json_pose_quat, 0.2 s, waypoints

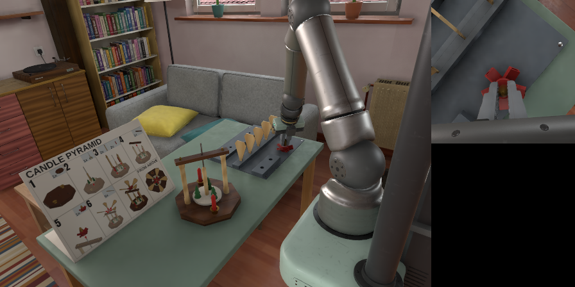R 387 -345 40, 22 -22 -95, -71 -71 0, 11. Base. Camera -90 644 642, 57 -67 -48, -78 -62 -7
{"arm": {"position": [0.387, -0.345, 0.040], "rotation": [0.062, 0.913, -0.376, 0.145], "gripper": 0.011}, "base": [0.000, 0.000, 0.000]}

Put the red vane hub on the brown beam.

{"arm": {"position": [0.387, -0.345, 0.044], "gripper": 0.000}}
